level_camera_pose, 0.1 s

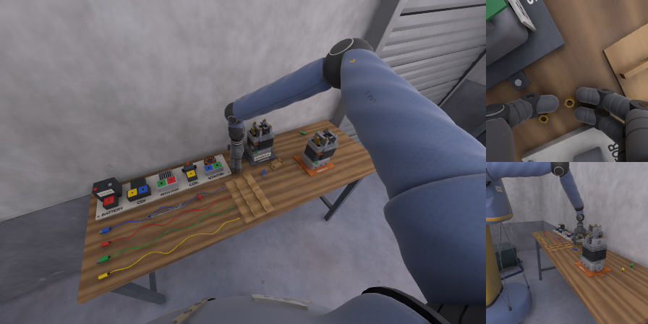R -32 788 684, 0 100 0, -15 0 -99, 23, tips 0 -23 159, 15 22 160, -15 22 160. Base. Head -4 47. Camera 790, 0 74 67, 100 0 0
R492697421500600500485500401023t500500500i500500500m500500500 B500500500 E500500

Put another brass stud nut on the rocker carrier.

R492697421500600500485500401016t500506500i500495500m500495500 E501500
